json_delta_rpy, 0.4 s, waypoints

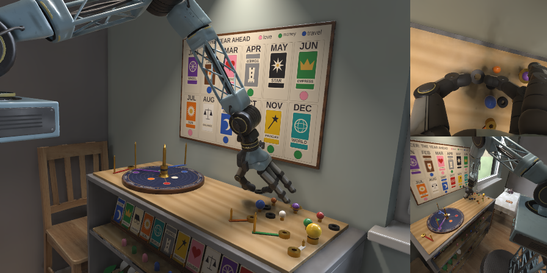R 785 -332 939, 35 -9 -93, 2 -99 10, 24, tips 0 -27 158, 30 110 169, 0 21 160, -30 110 168. Camera -181 -782 1301, 80 58 -16, 59 -80 5

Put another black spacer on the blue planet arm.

{"arm": {"position": {"x": -3.5, "y": 28.5, "z": 9.5}, "rotation": {"roll": 0.0, "pitch": 0.0, "yaw": 3.5}, "grip": 0.06, "thumb": {"thumb_x": 0.0, "thumb_y": 2.1, "thumb_z": -0.8}, "index": {"index_x": 0.0, "index_y": -0.3, "index_z": -0.8}, "middle": {"middle_x": 0.0, "middle_y": -3.5, "middle_z": -1.2}, "ring": {"ring_x": 0.0, "ring_y": 0.0, "ring_z": -1.0}}}
